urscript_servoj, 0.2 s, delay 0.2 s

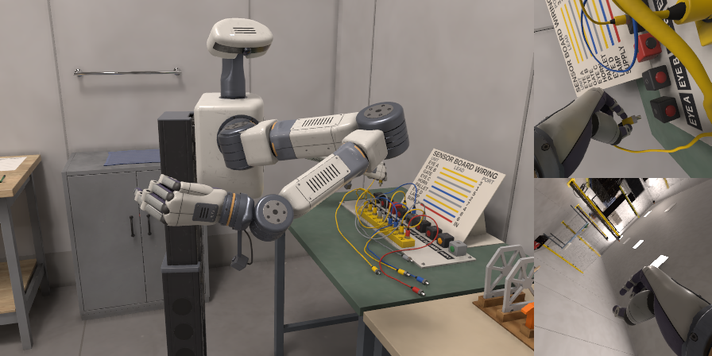R joints 104 26 103 125 -48 47 -135, -99 -525 453, -76 60 25, -60 -79 8, 12, tips 15 28 125, 15 66 125, 6 44 74, -10 40 66, -22 39 59. L joints 41 56 -50 60 10 -15 -8, 694 610 120, 48 73 -48, -84 55 0, 3, tips 16 -34 124, 16 -60 125, 6 -45 63, -10 -43 56, -22 -42 51. Torso joints 815. Base. Camera 58 -1311 710, 6 96 -29, 100 -7 0
servoj([1.8108, 0.4537, 1.7914, 2.1758, -0.8303, 0.8288, -2.3601]) # right
rq_move(223) # right
set_thumb([0.015, 0.028, 0.125]) # right
set_index([0.015, 0.066, 0.125]) # right
set_middle([0.006, 0.044, 0.074]) # right
set_ring([-0.010, 0.040, 0.066]) # right
set_little([-0.022, 0.039, 0.059]) # right
servoj([0.7126, 0.9749, -0.8790, 1.0440, 0.1758, -0.2570, -0.1329]) # left
rq_move(247) # left
set_thumb([0.016, -0.034, 0.124]) # left
set_index([0.016, -0.060, 0.125]) # left
set_middle([0.006, -0.045, 0.063]) # left
set_ring([-0.010, -0.043, 0.056]) # left
set_little([-0.022, -0.042, 0.051]) # left
set_torso([0.815])
set_base([0.000, 0.000, 0.0000])

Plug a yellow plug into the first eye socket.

rq_move(222) # right
set_little([-0.021, 0.039, 0.059]) # right
servoj([0.6374, 0.8855, -0.7520, 0.9551, 0.0121, -0.2035, -0.1111]) # left
rq_move(255) # left
set_thumb([0.016, -0.041, 0.122]) # left
set_index([0.016, -0.053, 0.123]) # left
set_ring([-0.011, -0.043, 0.056]) # left
set_base([0.000, 0.000, 0.0001])
